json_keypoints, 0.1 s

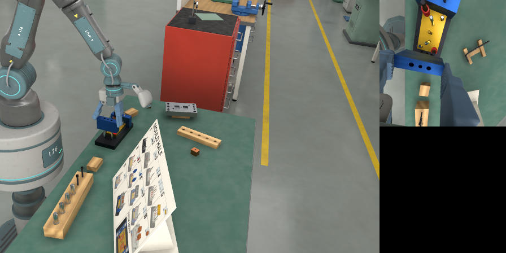R 412 87 115, 11 -1 -99, 99 -4 11, 89. Base. Camera 906 -1093 924, -14 83 -53, 97 23 11
{"arm": {"points": [398.9, 87.5, 233.9, 357.6, 88.8, 108.7, 466.1, 84.8, 120.5]}, "base": [0.0, 0.0, 0.000]}

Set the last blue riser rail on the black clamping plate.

{"arm": {"points": [397.6, 87.2, 212.0, 361.5, 88.6, 87.1, 460.8, 84.7, 98.3]}, "base": [0.0, 0.1, 0.000]}
